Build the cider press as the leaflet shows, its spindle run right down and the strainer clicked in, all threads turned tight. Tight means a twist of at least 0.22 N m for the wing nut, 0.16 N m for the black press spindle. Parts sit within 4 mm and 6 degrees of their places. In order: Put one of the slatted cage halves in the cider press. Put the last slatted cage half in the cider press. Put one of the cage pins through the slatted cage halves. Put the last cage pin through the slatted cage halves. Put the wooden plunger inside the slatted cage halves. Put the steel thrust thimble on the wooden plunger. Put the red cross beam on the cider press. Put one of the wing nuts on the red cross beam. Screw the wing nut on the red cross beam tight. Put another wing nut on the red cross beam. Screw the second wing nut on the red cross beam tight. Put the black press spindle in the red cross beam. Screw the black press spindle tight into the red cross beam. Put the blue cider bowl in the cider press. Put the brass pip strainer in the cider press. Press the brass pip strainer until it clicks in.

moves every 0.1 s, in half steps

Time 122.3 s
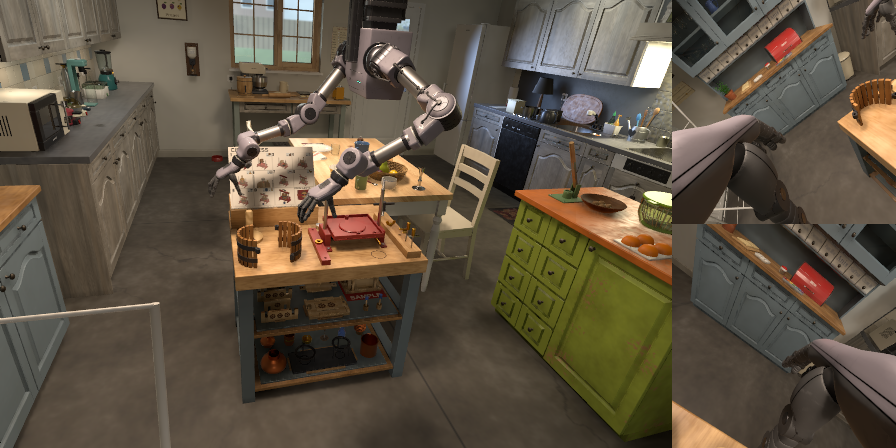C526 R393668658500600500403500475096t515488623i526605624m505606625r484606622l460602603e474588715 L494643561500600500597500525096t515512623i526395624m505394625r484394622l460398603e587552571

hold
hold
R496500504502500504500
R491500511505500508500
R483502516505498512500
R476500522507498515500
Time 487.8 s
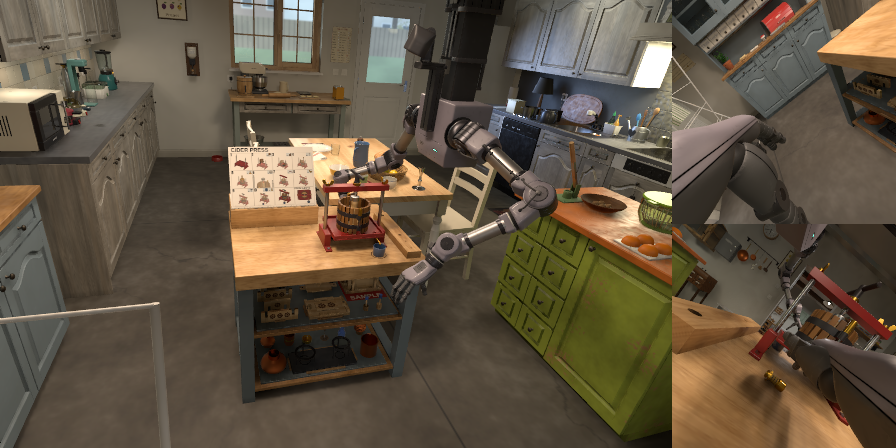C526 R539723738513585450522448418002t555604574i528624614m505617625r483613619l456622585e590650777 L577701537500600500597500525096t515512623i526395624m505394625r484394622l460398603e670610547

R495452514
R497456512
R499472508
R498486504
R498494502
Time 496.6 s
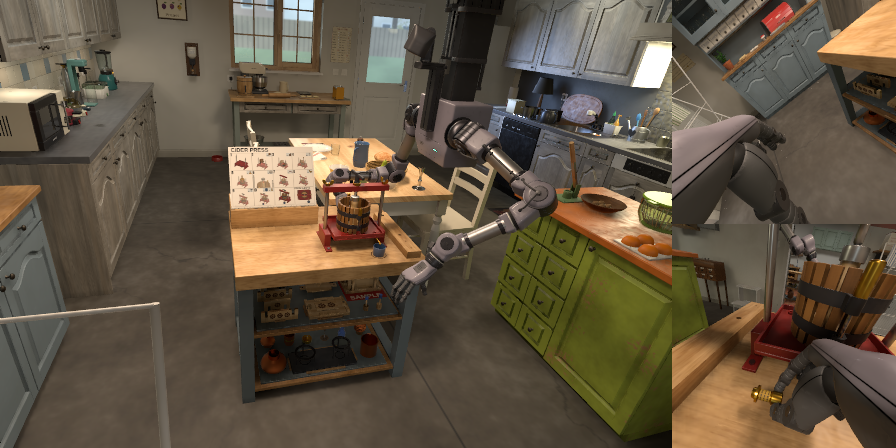C526 R539718725542590507516500401005t515531624i521559625m505544565r488541557l473539552e590662755 L577701537500600500597500525096t515512623i526395624m505394625r484394622l460398603e670610547

R500490500
R500496500m500501499r500501499l500501499
hold
hold
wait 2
R496494504506502501500
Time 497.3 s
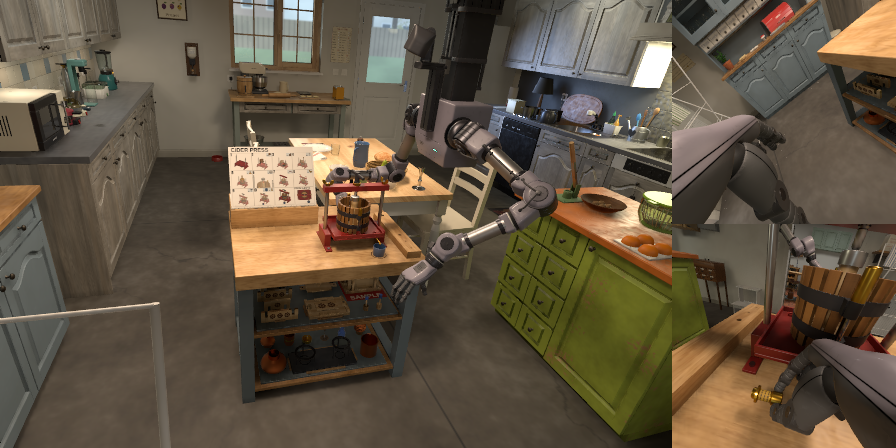C526 R539717725543590507516500401006t515531624i521558625m505545563r488542556l472540551e590662756 L577701537500600500597500525096t515512623i526395624m505394625r484394622l460398603e670610547

R491486511516506505500
R484472522531516513500
R477458532544528522500t502508498i499491497
R472444543553540527500
R468434549557548533500t502510497i499489496
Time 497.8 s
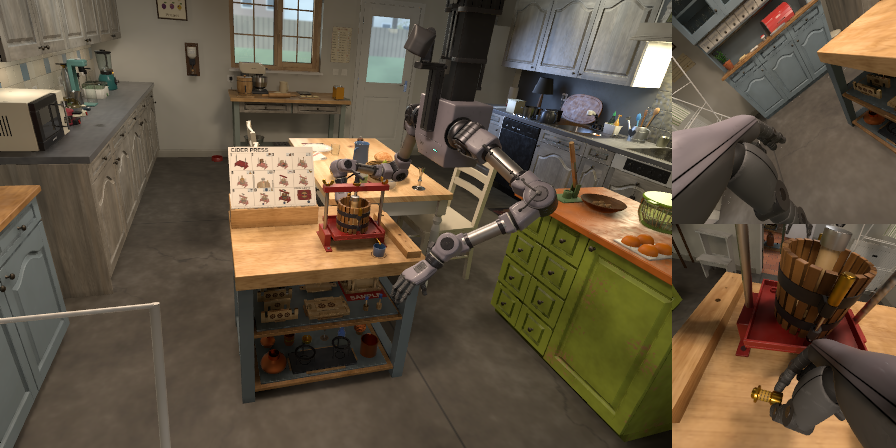C526 R533706734532590531490535407005t515531624i521558625m505545563r488542556l472540551e595661759 L577701537500600500597500525096t515512623i526395624m505394625r484394622l460398603e670610547

R469426551553556535500t502512497i499487495
R471420551552566539500t502514496i499486494
R471416555546570544500t503516495i499484493
R473414557540574546500t504517494i499483492
R477410558535576551500
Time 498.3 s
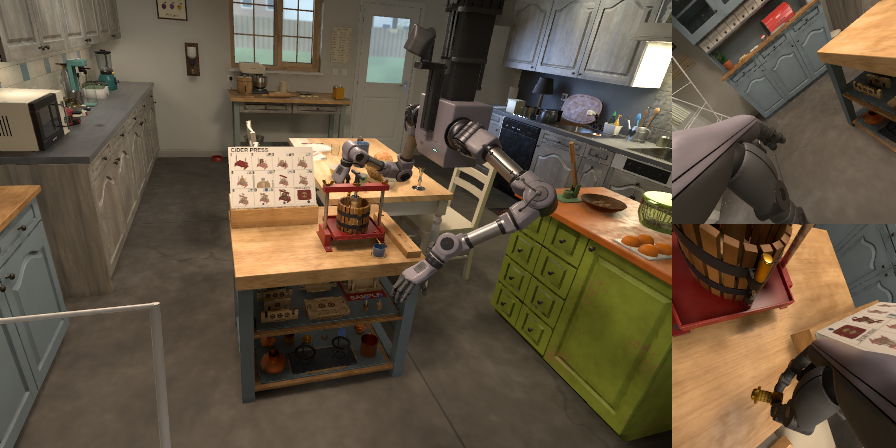C526 R525684748525583549426549454004t515532624i521558625m505545563r488542556l472540551e600662759 L577701537500600500597500525096t515512623i526395624m505394625r484394622l460398603e670610547

R479408558531574553500
R483406558527572556500
R485406558523568558500
R487404557522562560500
R489404557522554560500
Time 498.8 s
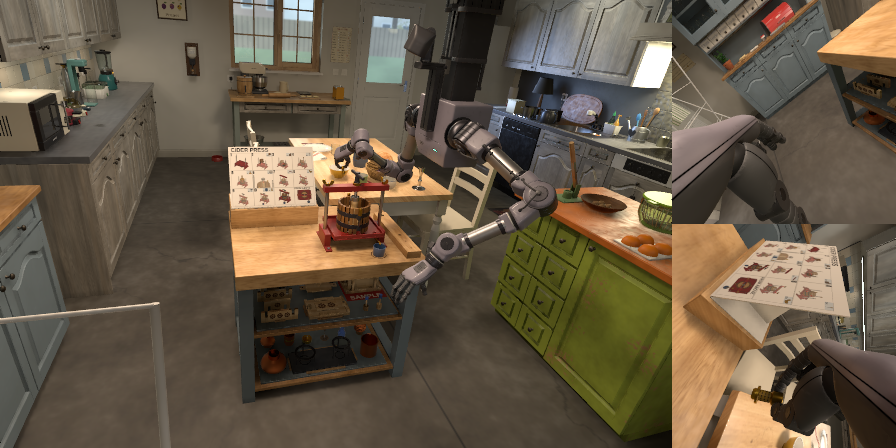C526 R521659764512583554402503517004t515532624i521558625m505545563r488542556l472540551e600662758 L577701537500600500597500525096t515512623i526395624m505394625r484394622l460398603e670610547

R491400555521546558500
R495404551519534552500
R498414542518520543500
R499428534517510535500
R500454520510504521500
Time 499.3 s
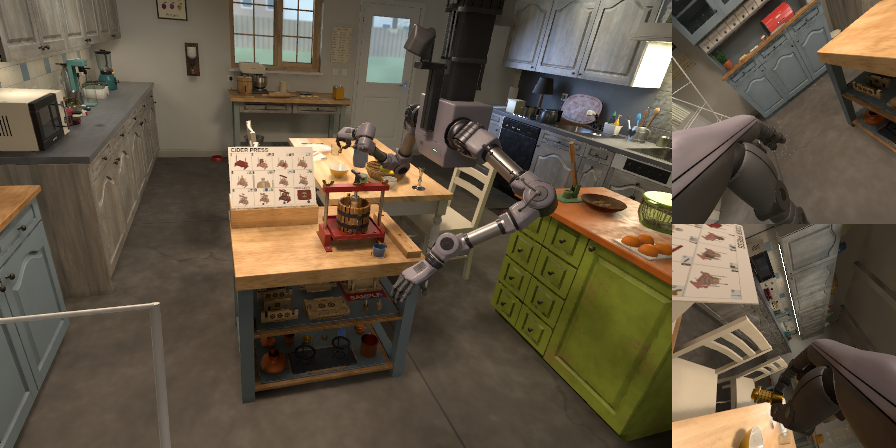C526 R519636775492575565415461536004t515532624i521558625m505545563r488542556l472540551e598656770 L577701537500600500597500525096t515512623i526395624m505394625r484394622l460398603e670610547

R499476510505502510500
R500492504t504514496i499485494m500501499
R500498502502500500500t503508498i499491497
Rt503507499i499492498
R500500500i499492497
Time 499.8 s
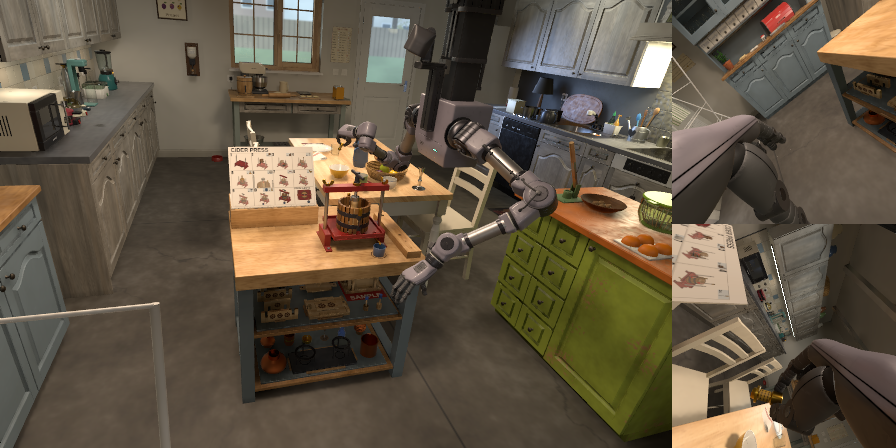C526 R519634776491574567416458535006t516531624i521558625m505546562r488542556l472540551e598653775 L577701537500600500597500525096t515512623i526395624m505394625r484394622l460398603e670610547

hold
Rt502508498
hold
B499504500
B498512500
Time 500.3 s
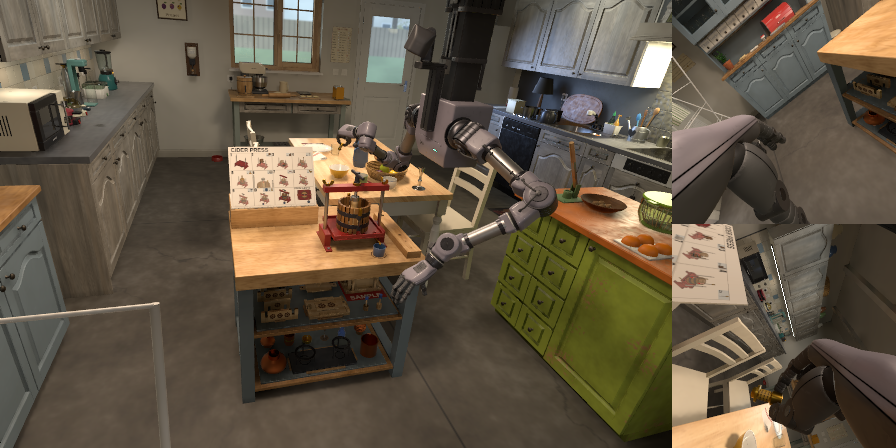C526 R519634775491574567416458535006t516530625i521558625m505546562r488542556l472540551e598654774 L577701537500600500597500525096t515512623i526395624m505394625r484394622l460398603e670610547

B497522500
B496530500
B495538499
B494545499
B493552499
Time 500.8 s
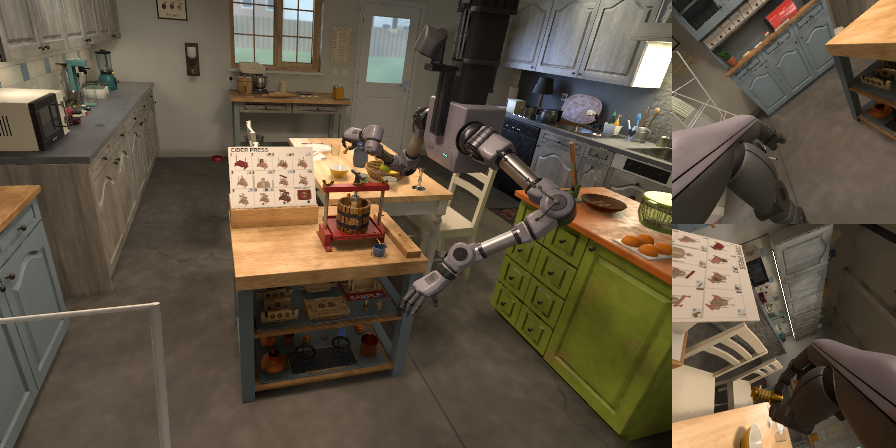C526 R527634758491574567416458535006t516530625i521558625m505546562r488542556l472540551e605654758 L584701519500600500597500525096t515512623i526395624m505394625r484394622l460398603e677610531

B492556500
B491561500
B491567499
B490570499
B490571499
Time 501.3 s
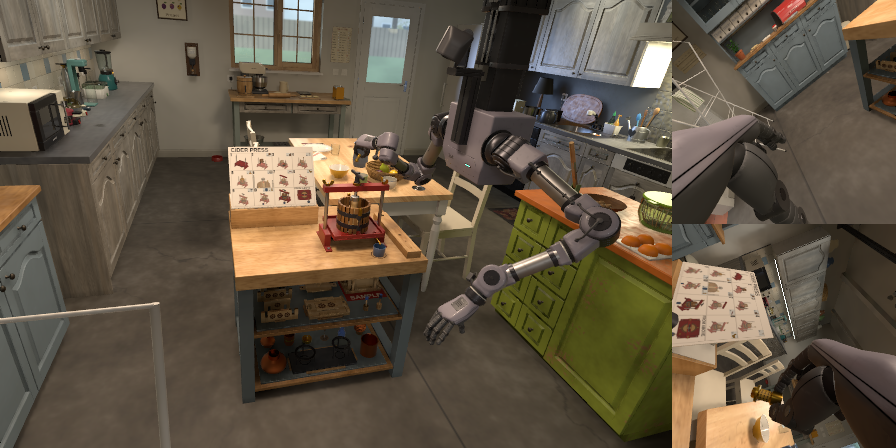C526 R541634725491574566416458536006t516530625i521558625m505546562r488542556l472540551e618654727 L598701486500600500597500525096t515512623i526395624m505394625r484394622l460398603e689610500

B490570499
B491571499
B491569499
B491566499
B491562500
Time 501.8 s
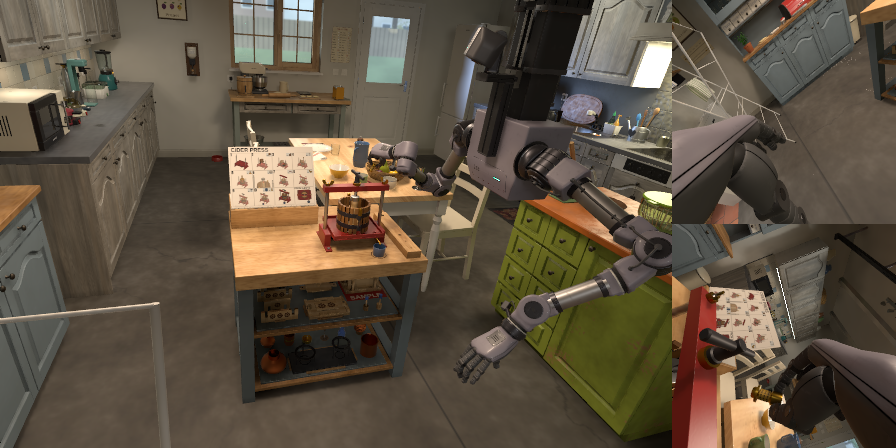C526 R555634691492574567416458536006t516530625i521558625m505546562r488542556l472540551e632654693 L611701452500600500597500525096t515512623i526395624m505394625r484394622l460398603e703610465

B492558500
B493553499
B494546499
B494539500
B495531500
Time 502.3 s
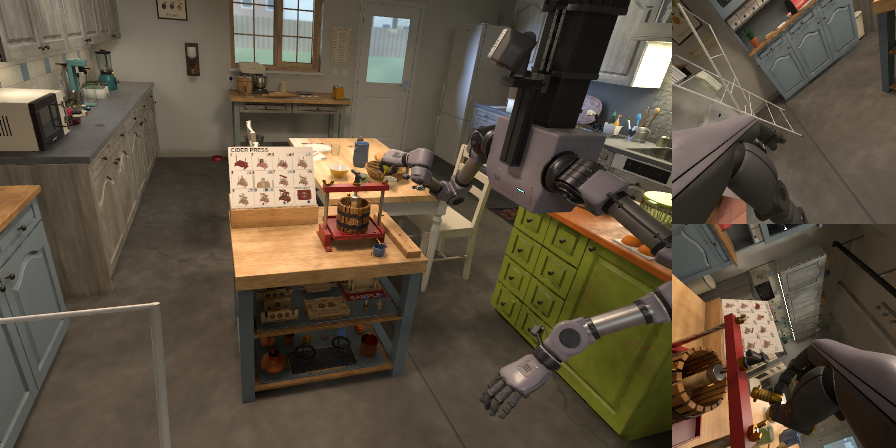C526 R565634668492574567417458536006t516530625i521558625m505546562r488542556l472540551e643654668 L621701429500600500597500525096t515512623i526395624m505394625r484394622l460398603e713610440

B497524500
B498514500
B499506500
hold
hold
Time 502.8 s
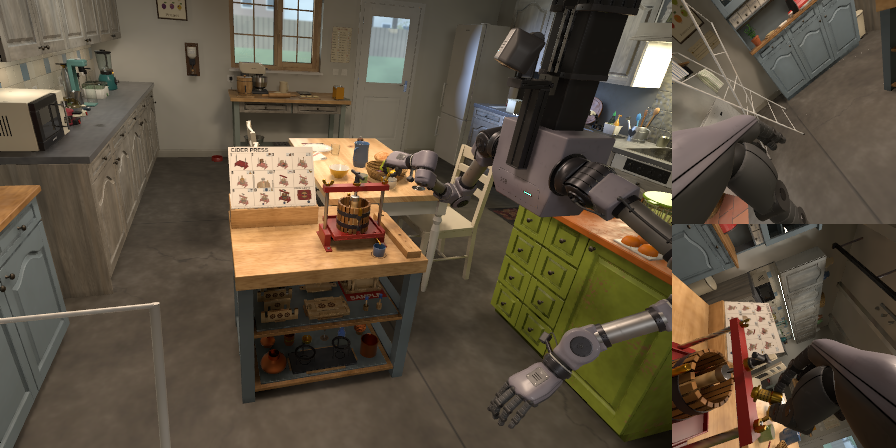C526 R567634664492574567417458536006t516530625i521558625m505546562r488542556l472540551e646654661 L623701425500600500597500525096t515512623i526395624m505394625r484394622l460398603e716610433

hold
hold
hold
hold
R498510500502500498500t500508498
R496524502504500496500
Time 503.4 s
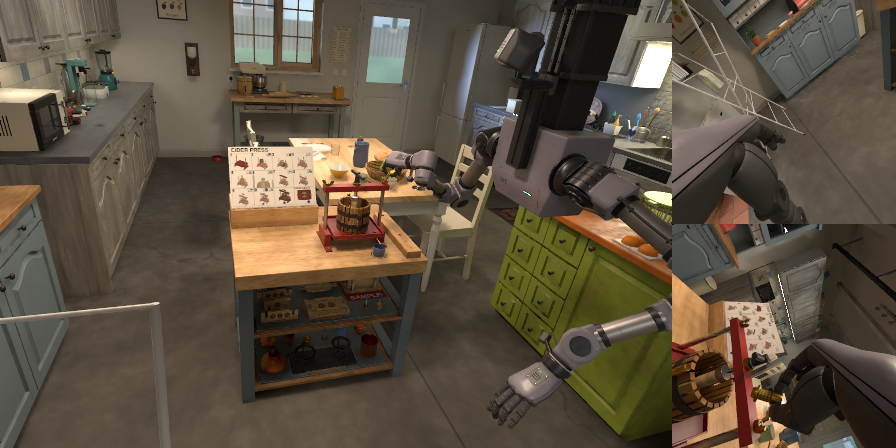C526 R567635664492574567416459536006t516530625i521558625m505546562r488542556l472540551e646654661 L622701425500600500597500525096t515512623i526395624m505394625r484394622l460398603e716610433

R492552505507500493500
R489576507511498489500
R485598509517496484500
R485606509520492482500t503509497
R487614507522488480500t503511497i499490496
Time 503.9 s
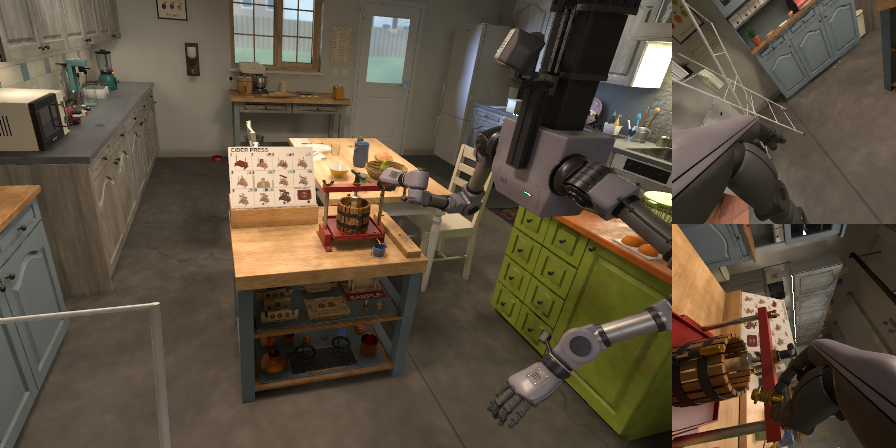C526 R564655666499566576411465529006t514531624i521558625m505546562r488543556l472540551e656659652 L622701424500600500597500525096t515512623i526395624m505394625r484394622l460398603e716610433

R488614505524486478500t503513496i499488495
R488614505524482478500t503514496i499486495
R488612505524478478500t503516495i499485494
R492608505522478478500t504518495i499483493
R496594502518482482500t504518494
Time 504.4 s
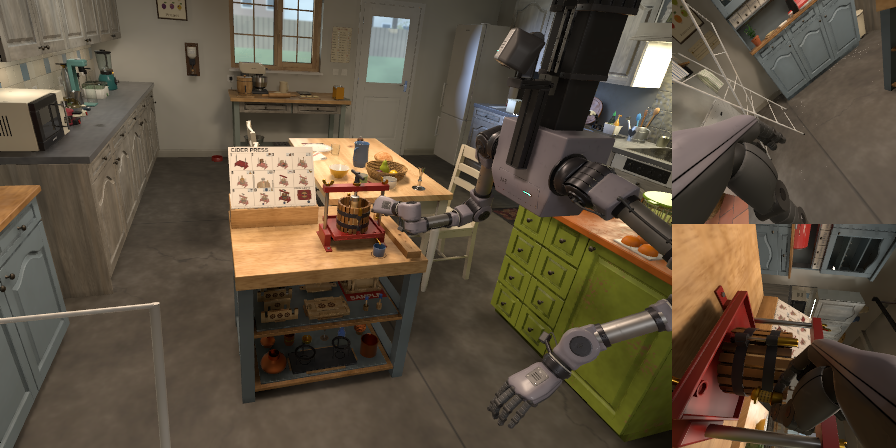C526 R561684668497547588402480508005t515531624i521557625m505546562r488542556l472540551e664661644 L623701425500600500597500525096t515512623i526395624m505394625r484394622l460398603e716610433

R496572500511486489500
R496552502505492493500
R498530502502496498500
R500516500t503511497i499488495
R500508500t503506498i499492497
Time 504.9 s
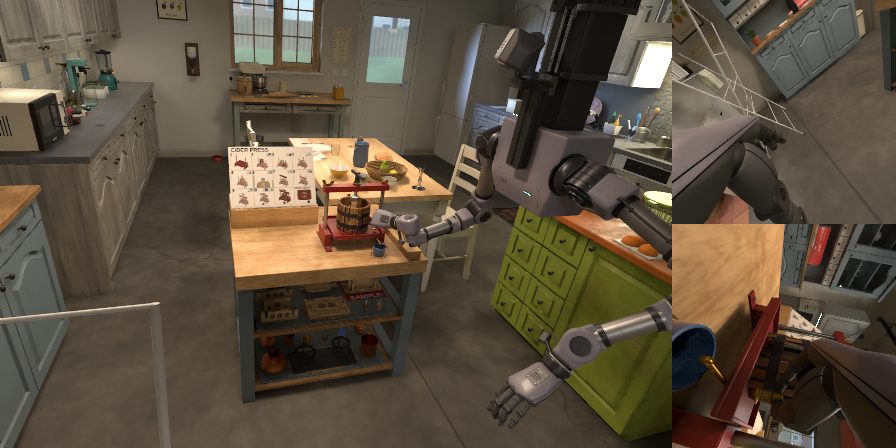C526 R560696668494542591401486500005t515532624i521558625m505546562r488543556l472540551e665662642 L622701425500600500597500525096t515512623i526395624m505394625r484394622l460398603e716610433

hold
Ri499493497
Rt502508498
hold
hold
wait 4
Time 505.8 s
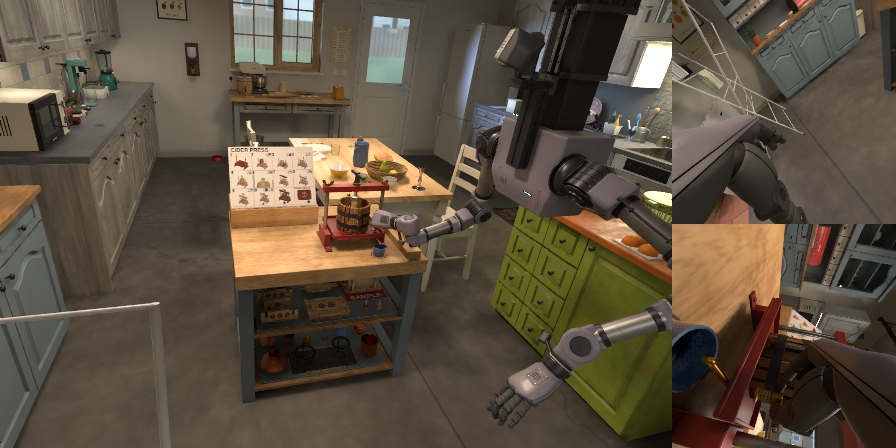C526 R560697668494542590401486500006t516530624i521558625m505546562r488543556l472540551e664662642 L623701425500600500597500525096t515512623i526395624m505394625r484394622l460398603e716610433

R500502500502500498500
R500504500
R500506500504500498500
R500508500506500497500
R500508498508500495500
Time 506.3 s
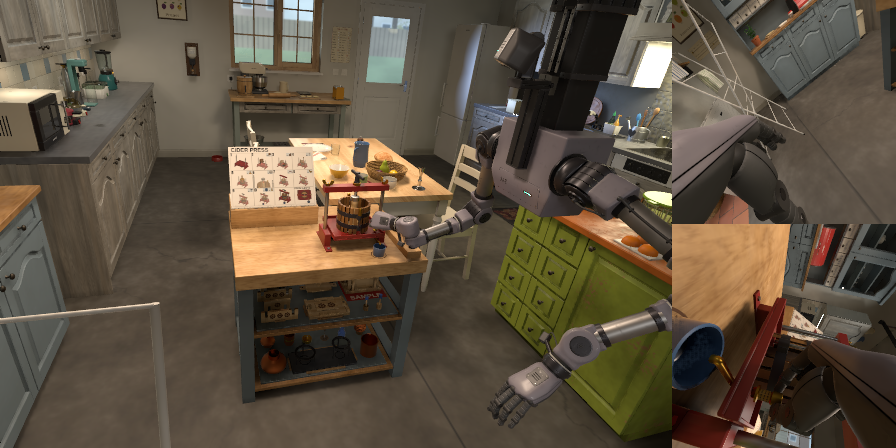C526 R560698668495539592401488499006t516530624i521558625m505546562r488542556l472540551e664662641 L623701425500600500597500525096t515512623i526395624m505394625r484394622l460398603e716610433

hold
R500502500504500498500
R500502502
hold
hold
hold
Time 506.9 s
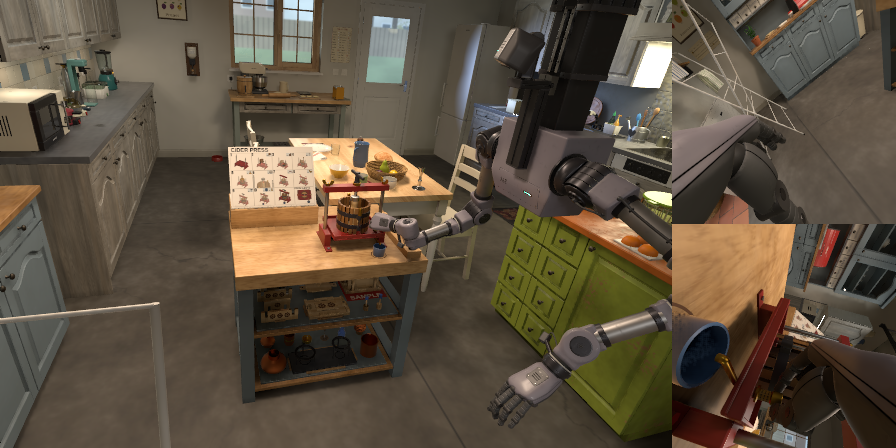C526 R560699668495537593401489499006t516530624i521558625m505546562r488543556l472540551e663663640 L623701425500600500597500525096t515512623i526395624m505394625r484394622l460398603e716610433

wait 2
R500498500498500500500
hold
R502498500498500502500
R502500500498500502500
R500500500498500500500t500508498
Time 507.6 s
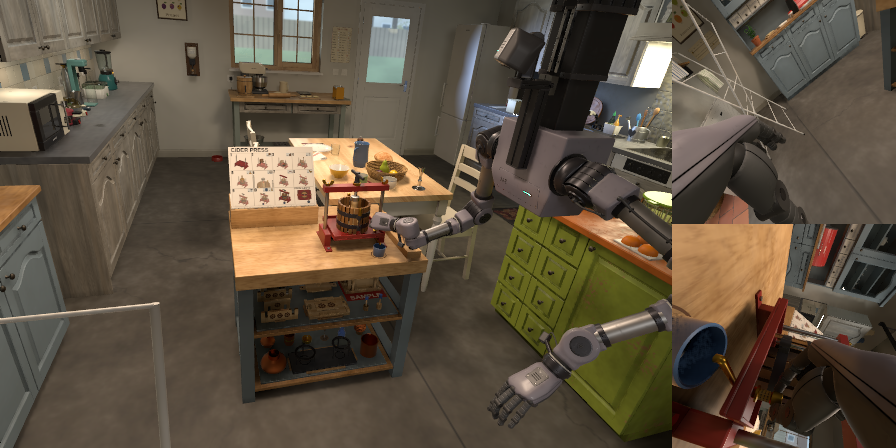C526 R561698668495538592401488499006t516530624i521558625m505546562r488543556l472540551e664663641 L623701425500600500597500525096t515512623i526395624m505394625r484394622l460398603e716610433

R500500500
hold
hold
hold
R500502500
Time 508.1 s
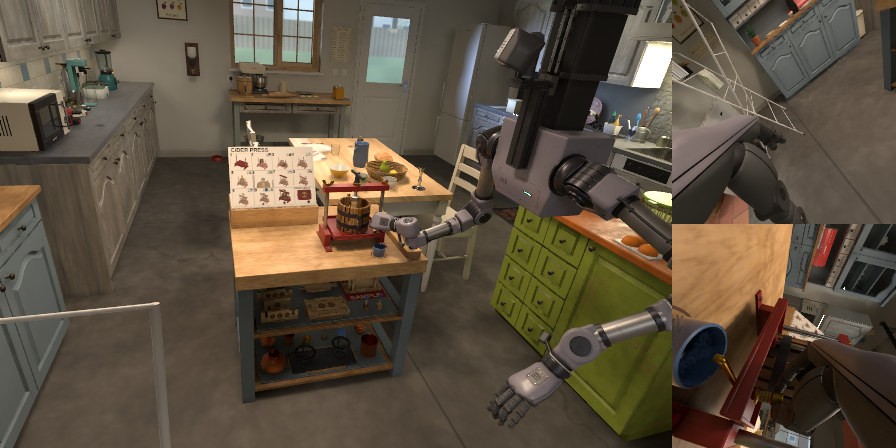C526 R561698668495539592401489499006t514531624i521558625m505546562r488542556l472540551e664663641 L623701425500600500597500525096t515512623i526395624m505394625r484394622l460398603e716610433

R500506500
R500508500t503508499
R500510500
R500508500
Ri499491497
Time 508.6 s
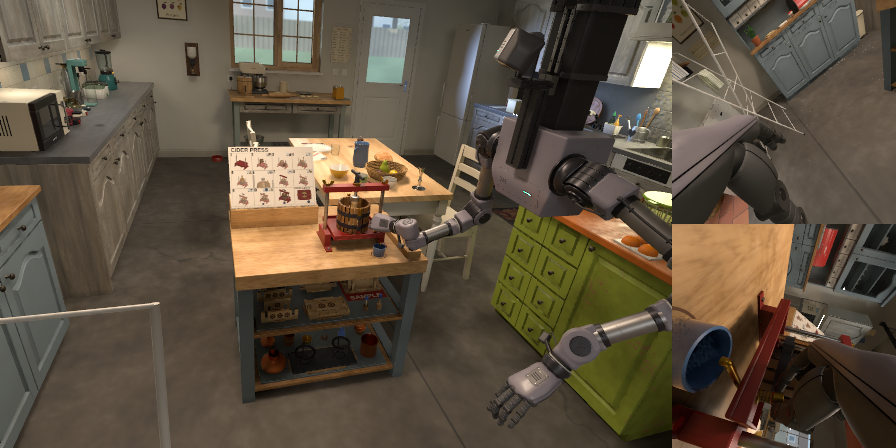C526 R560700668495539592401489499006t514531624i521558625m505546562r488542556l472540551e664663640 L622701425500600500597500525096t515512623i526395624m505394625r484394622l460398603e716610433

R502506500t503510497i499489496
Rt504512496i499487495
Rt504513496i499485494
Rt505514495i499484493
Rt505516495i499482492
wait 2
R504502502
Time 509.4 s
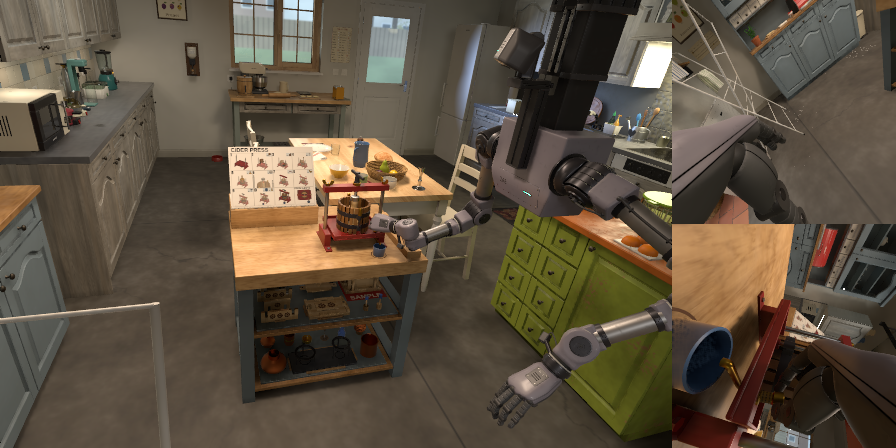C526 R560700668495539592401488499004t514532624i521558625m505546562r488543556l472540551e663663640 L622701425500600500597500525096t515512623i526395624m505394625r484394622l460398603e716610433

R504500502
R502498502
R502494502
R502490500t504514496i499485494
R500490500t503508498i499490497
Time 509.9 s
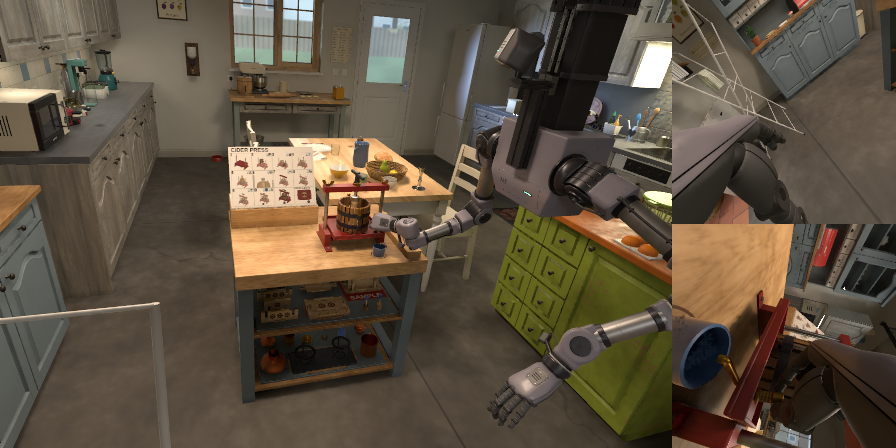C526 R561699668495539592401489499005t515532624i521558625m505546562r488542556l472540551e664663641 L623701425500600500597500525096t515512623i526395624m505394625r484394622l460398603e716610433

Rt503506498i499492497
hold
R500498500
Rt501508498
hold
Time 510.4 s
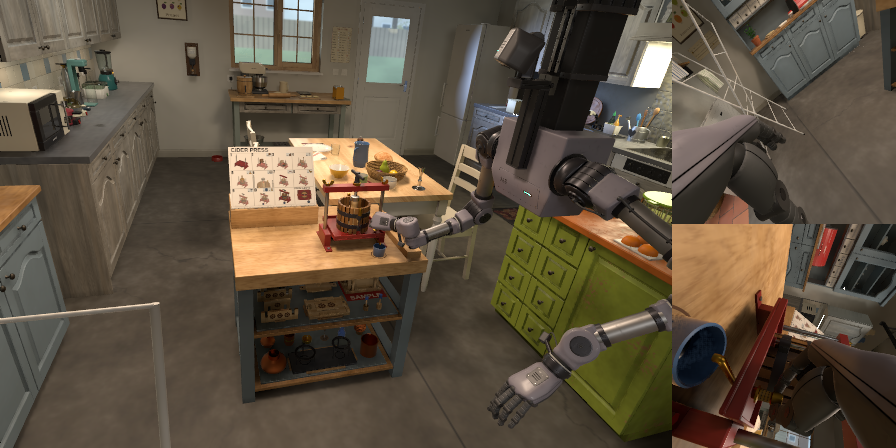C526 R561698668495539592401489499006t516530624i521557625m505546562r488542556l472540551e664663641 L623701425500600500597500525096t515512623i526395624m505394625r484394622l460398603e716610433

hold
hold
R500502500
R498502500500500502500
hold
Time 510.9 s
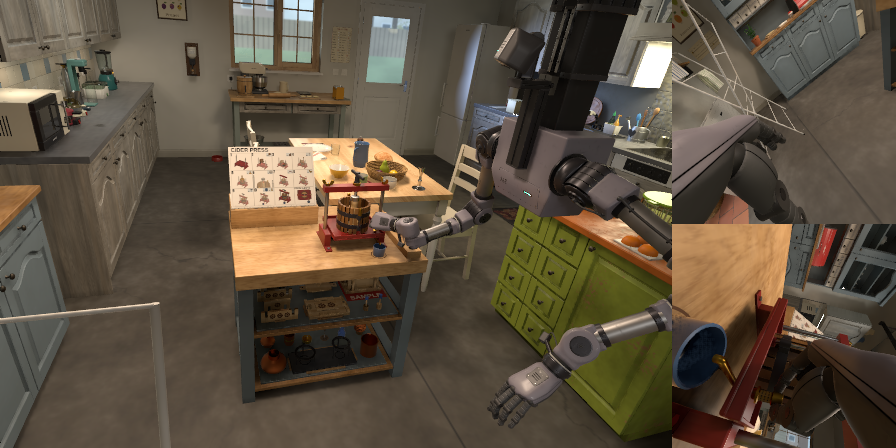C526 R561698668495539592401488499006t516530624i521557625m505546562r488542556l472540551e664663641 L623701425500600500597500525096t515512623i526395624m505394625r484394622l460398603e716610433

R498502500
R500502500500500502500
hold
R500500500
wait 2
R500502500
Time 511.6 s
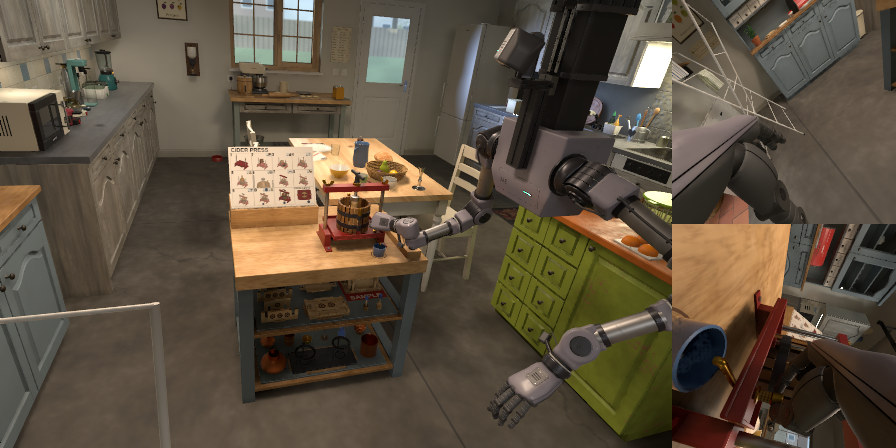C526 R560699668494539592401487499006t516530624i521557625m505546562r488542556l472540551e664663641 L622701425500600500597500525096t515512623i526395624m505394625r484394622l460398603e716610433

hold
R500504500
R498508500
R498508500
R500508500
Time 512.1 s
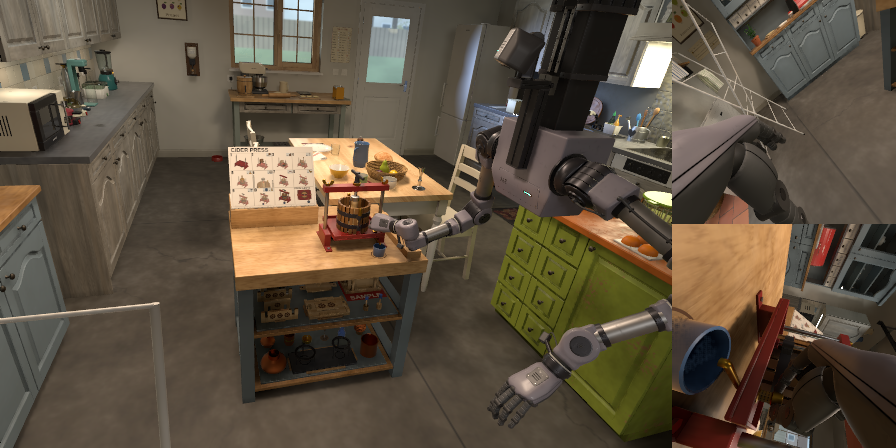C526 R560700668494539592401487499006t516530624i521557625m505546562r488542556l472540551e663663640 L622701425500600500597500525096t515512623i526395624m505394625r484394622l460398603e716610433

hold
hold
R500500500
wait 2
R500502500t501504499i500497499
Rt500499500i500499500
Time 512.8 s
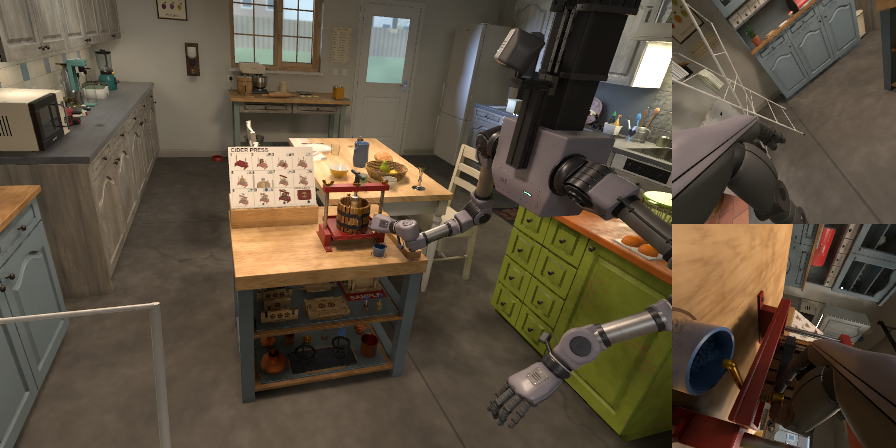C526 R560701668494539592401487499007t516530624i521558625m505546562r488543556l472540551e663663640 L622701425500600500597500525096t515512623i526395624m505394625r484394622l460398603e716610433

R500502500i500501500
hold
Rt500499500i500501500
Ri500501500
Rt501495500i501506500m500500501
Rt500494500i501509500m500499505r500498505l500499504
Rt500496500m500498507r500497506
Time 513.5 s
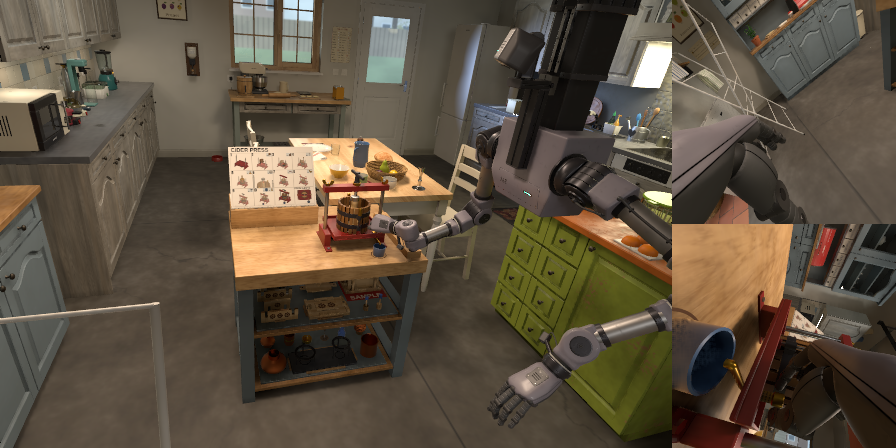C526 R560701668494539592401487499015t516524624i522564625m505545564r488542557l472540552e663663640 L622701425500600500597500525096t515512623i526395624m505394625r484394622l460398603e716610433

Rt499499500i500505500m500498508r500498506l500499505
Rm500500506r500500505l500499504
R500498500m500500504l500499504
R500496500r500500503
R500492498m500500501
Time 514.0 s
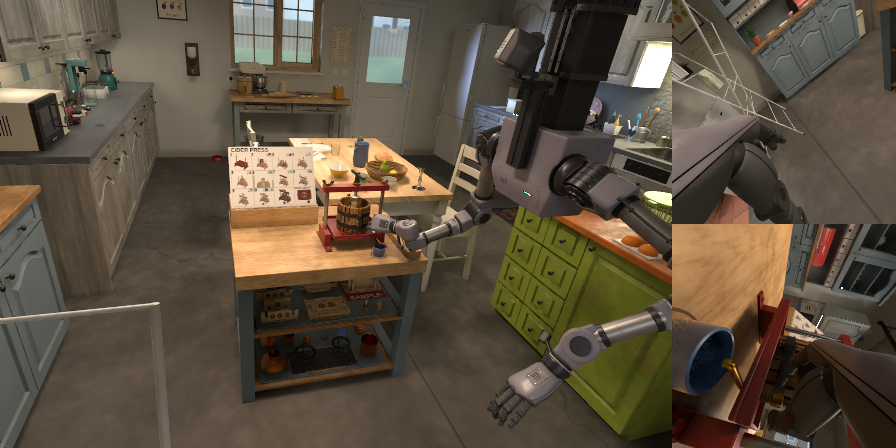C526 R560701668494539592401487499018t515523624i522569625m505543573r489540565l473538559e663663640 L622701425500600500597500525096t515512623i526395624m505394625r484394622l460398603e716610433

R499486494m500500501
R501476488498502502500
R503466484492504505500
R503458484481508512500
R503458488468512519500
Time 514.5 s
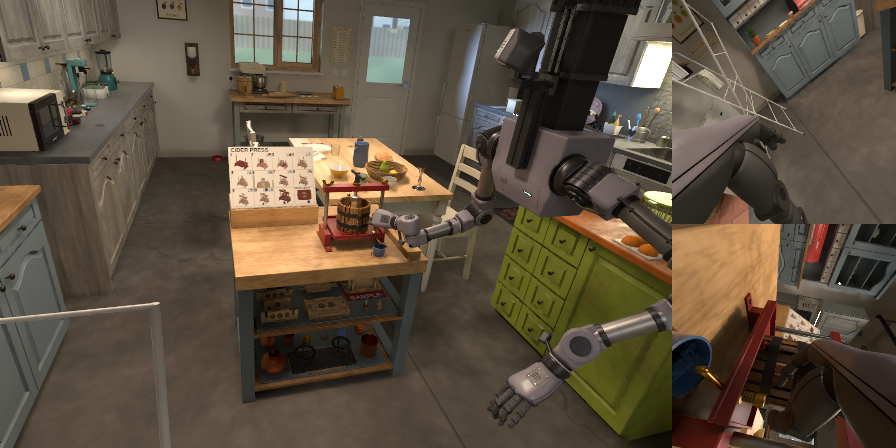C526 R561693665495545589402483503018t515523624i522569625m505543574r489540566l473538559e665663639 L623701424500600500597500525096t515512623i526395624m505394625r484394622l460398603e716610433

R504466496454518524500
R504472502444526529500
R503482508440530530500
R505488512438532528500
R507492513440534524500
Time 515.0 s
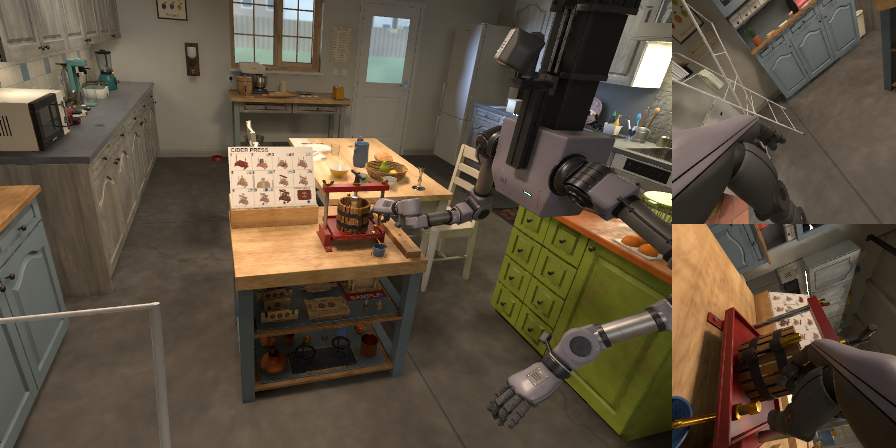C526 R562689664496582558413469538018t515523624i522569625m505543574r489540566l473538559e664659649 L622701424500600500597500525096t515512623i526395624m505394625r484394622l460398603e716610433

R507496513442536519500
R507500513441542515500
R511504513445544509500
R511510511454544502500
R511518509464538497500
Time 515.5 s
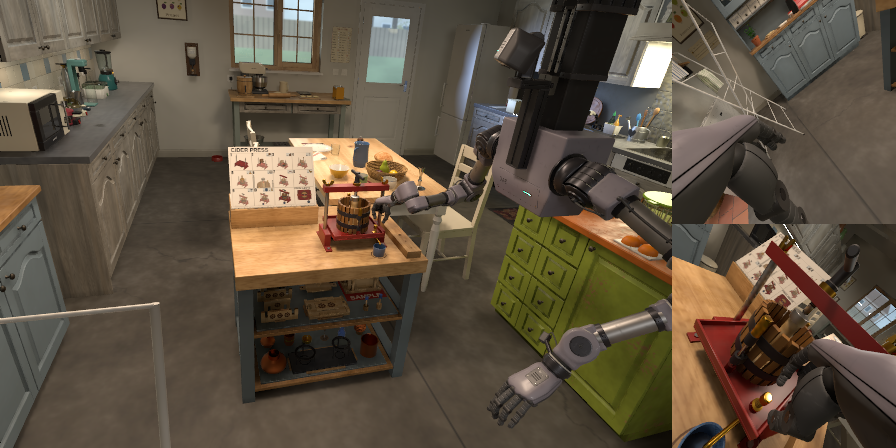C526 R564690666498599513438489578018t515523624i522569625m505543574r489540566l473538559e659648669 L623701425500600500597500525096t515512623i526395624m505394625r484394622l460398603e716610433

R506522503476526498500
R504522502486516497500
R502520500
R500514500
R500508500500500500500
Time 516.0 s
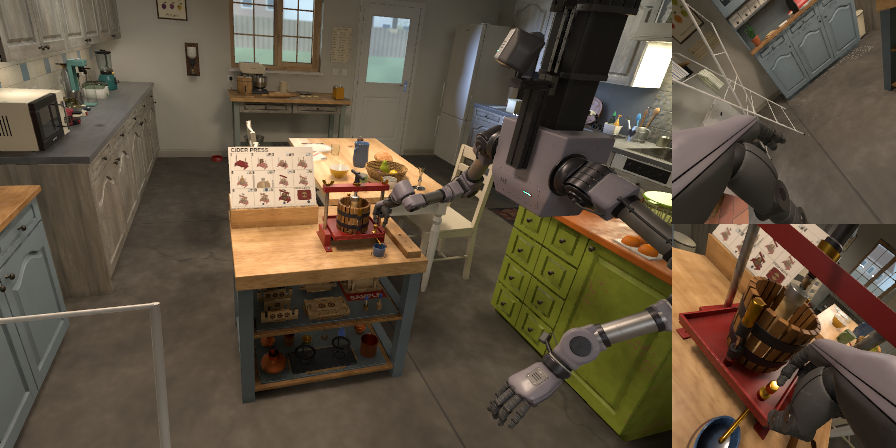C526 R565695666500600500450500586018t515523624i522569625m505543574r489540566l473538559e657646671 L622701424500600500597500525096t515512623i526395624m505394625r484394622l460398603e716610433

hold
hold
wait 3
R500502500
R500504500
R500506498
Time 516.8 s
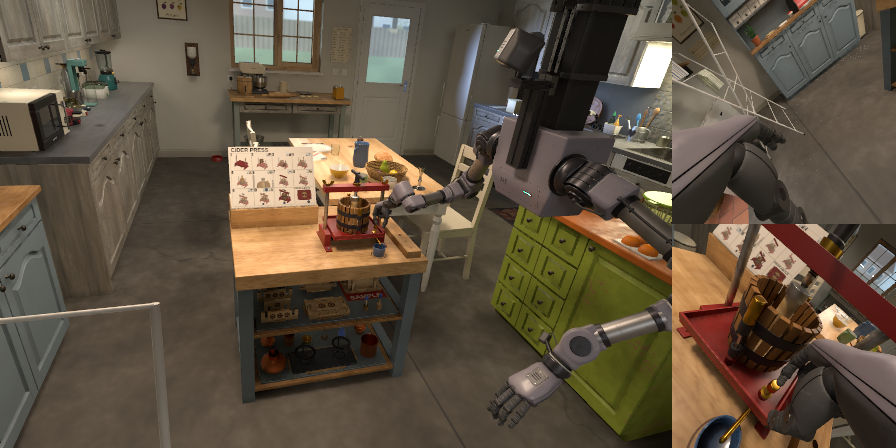C526 R565696666500600500450500586018t515523624i522569625m505543574r489540566l473538559e657647670 L623701425500600500597500525096t515512623i526395624m505394625r484394622l460398603e716610433

R500508498
R500510498
R500512500
R500514500i500501501
R502518498
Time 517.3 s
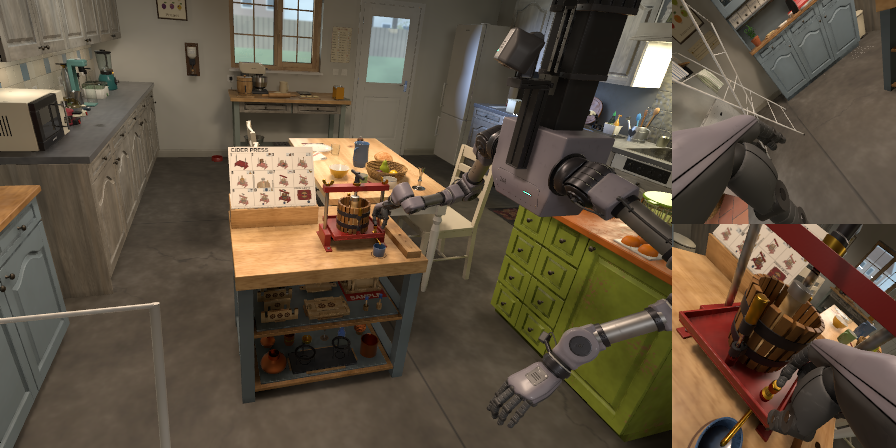C526 R565697666499600501450499586017t515523624i522567624m505543574r489540566l473538559e657648668 L622701425500600500597500525096t515512623i526395624m505394625r484394622l460398603e716610433

R504522498
R506526497i500505502
R506526495
R507526493i501508503
Ri501510503
R507528493i501511503
Ri501512503
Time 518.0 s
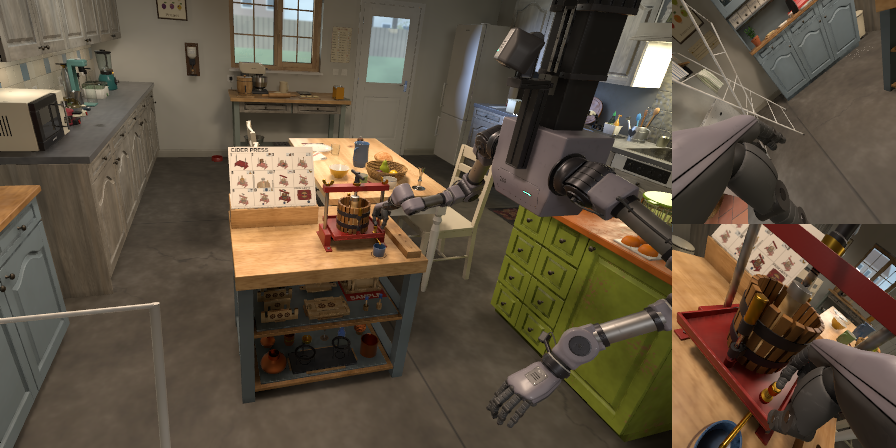C526 R564698667498600502450497586016t515523624i522564624m505543574r489540566l473538559e658649667 L622701425500600500597500525096t515512623i526395624m505394625r484394622l460398603e716610433

Ri501513504
Ri501515504
Ri501516504
Ri501517503
Ri502518503
R505526493i502519503
R506524495i502520503
R506518495i502520503
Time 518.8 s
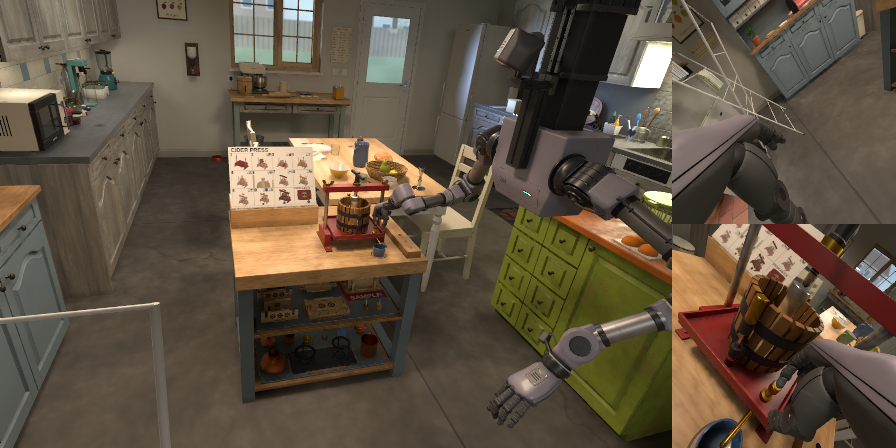C526 R565697666498600502450497586017t515523624i522566625m505543574r489540566l473538559e658649667 L622701425500600500597500525096t515512623i526395624m505394625r484394622l460398603e716610433

R504510498i502520503
R504500498i502520502
R502488500
R506472497i501507500
R513458489i499489499
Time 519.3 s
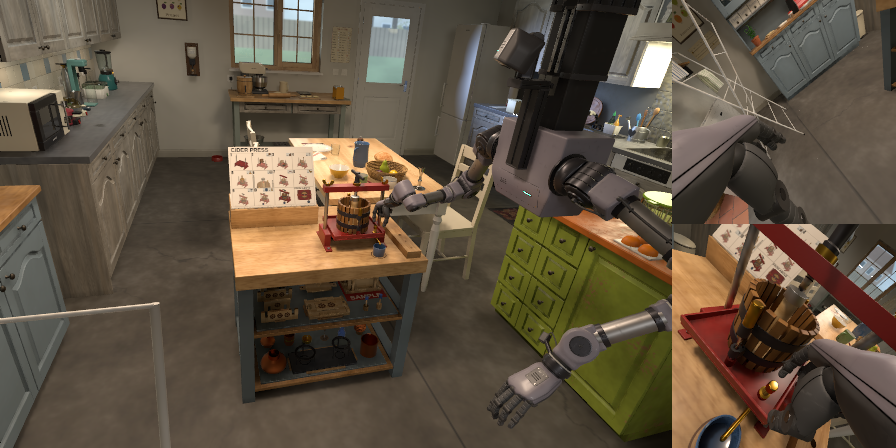C526 R566693665500600500450499586026t515523624i524584627m505543574r489540566l473538559e657646671 L622701425500600500597500525096t515512623i526395624m505394625r484394622l460398603e716610433

R528458473i499485498
R542464460
R550472451i499495499
R550478451
R540482458
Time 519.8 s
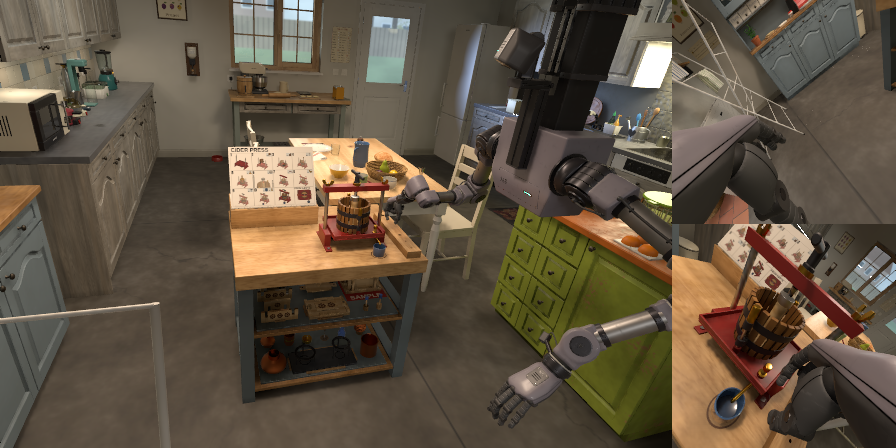C526 R577684654500600500450500586018t515523624i523570625m505543574r489540566l473538559e664649666 L623701424500600500597500525096t515512623i526395624m505394625r484394622l460398603e716610433

R531486469
R520492480
R511496489
R504498496
R502500498
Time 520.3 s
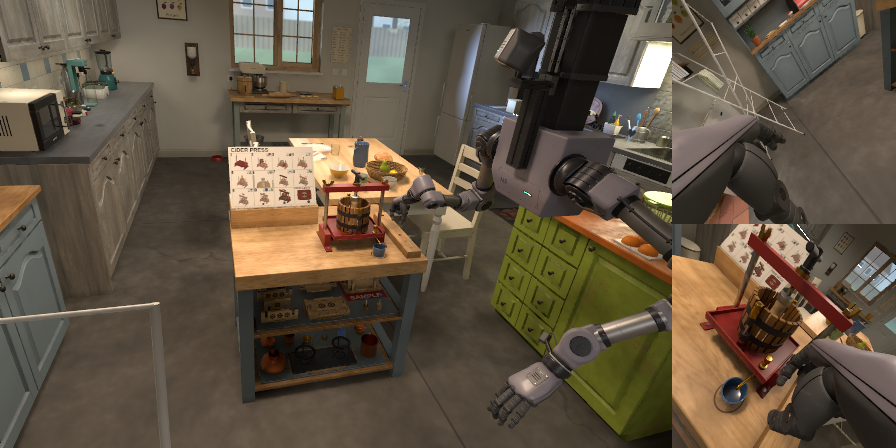C526 R581683650500600500450500586018t515523624i523570625m505543574r489540566l473538559e669654657 L622701425500600500597500525096t515512623i526395624m505394625r484394622l460398603e716610433

hold
hold
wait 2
Rt500495500i500504500
Rt500492500i501508500
Rt500489500i501510500
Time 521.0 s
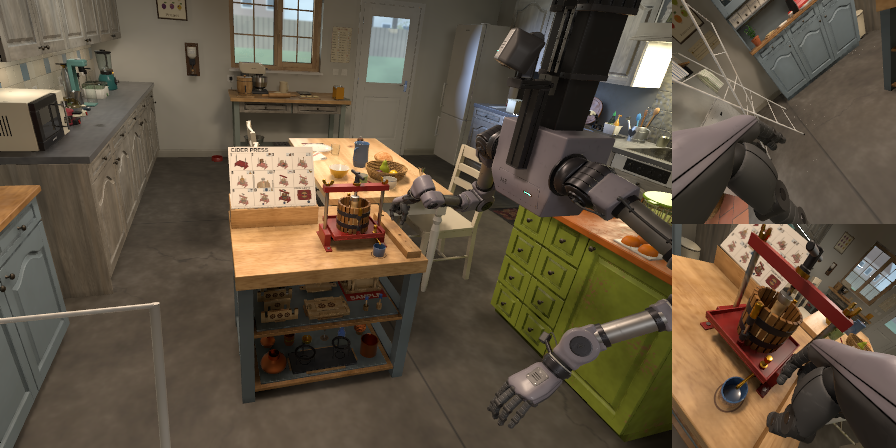C526 R581683650500600500450500586024t515519624i523574626m505543574r489540566l473538559e669654656 L622701425500600500597500525096t515512623i526395624m505394625r484394622l460398603e716610433

Rt500489500i501511500
Rt500489500i501511500
Rt500489500i501511500
Rt500489500i501510500
Rt500489500i501510500
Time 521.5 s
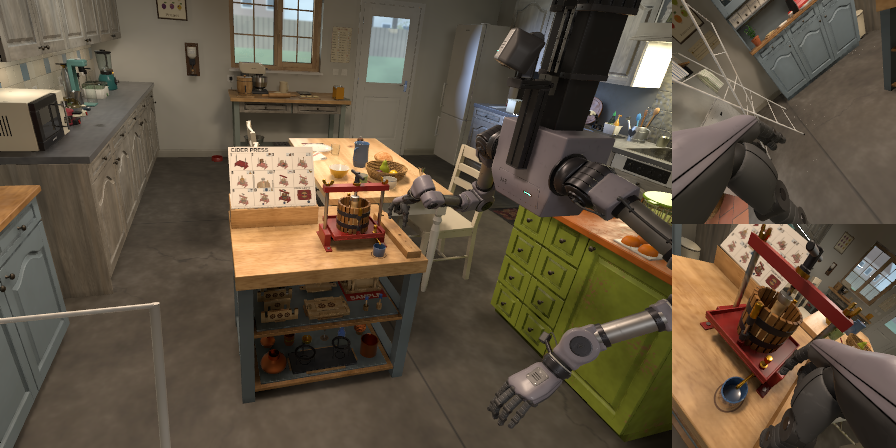C526 R581683650500600500450500586051t515502624i525592626m505543574r489540566l473538559e669654656 L622701425500600500597500525096t515512623i526395624m505394625r484394622l460398603e716610433

Rt500489500i501510500
Rt500490499i501510499
hold
hold
hold
